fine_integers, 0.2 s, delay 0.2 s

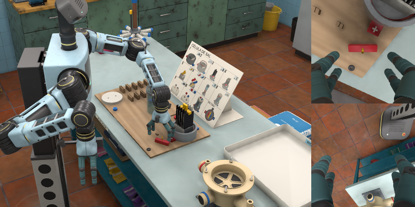R 131 -491 318, 0 0 -100, 0 100 0, 112, tips 19 -66 131, 19 66 131, -19 66 131, -19 -66 131. L 432 -5 84, 0 1 -100, 83 -55 0, 87, tips 18 52 131, 19 -51 131, -19 -51 131, -19 51 131. Base. Camera 248 -1570 1248, 8 84 -53, 100 -10 0
13150,-49065,31823,-3,-31398,-38,11170,1856,-6590,13114,1857,6574,13120,-1857,6574,13120,-1857,-6575,13119,43164,-515,8445,-27631,-14801,-43,8669,1809,5180,13093,1857,-5109,13140,-1857,-5115,13129,-1857,5114,13105,0,0,0

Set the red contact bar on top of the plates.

13164,-49047,31827,1,-31391,-28,11170,1856,-6583,13117,1857,6567,13123,-1857,6567,13123,-1857,-6567,13123,42968,-657,7713,-27633,-14942,-51,8753,1813,5177,13097,1857,-5144,13134,-1857,-5149,13125,-1857,5148,13101,-14,16,2
